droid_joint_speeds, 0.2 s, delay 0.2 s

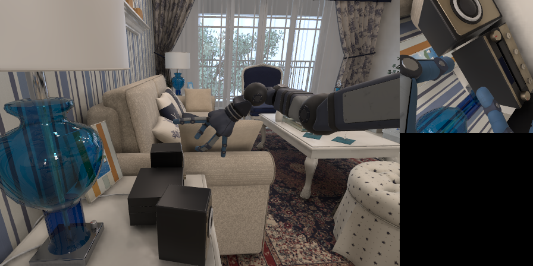R joints -4 63 41 -79 -48 -100, 589 272 778, 27 67 -69, -93 0 -36, 44, tips 0 -30 147, 115 0 129, 0 30 147, -115 0 129. Torso joints 129. Base. Camera -123 317 1033, 95 -7 -30, -7 -100 1

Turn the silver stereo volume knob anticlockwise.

[0.00, 0.00, 0.01, -0.01, 0.00, 0.02, 0.71, 0.000, 0.000, 0.000, 0.000, 0.000, 0.000, 0.000, 0.000, 0.000, 0.000, 0.000, 0.000, -0.090, 0.000, 0.000, 0.00]
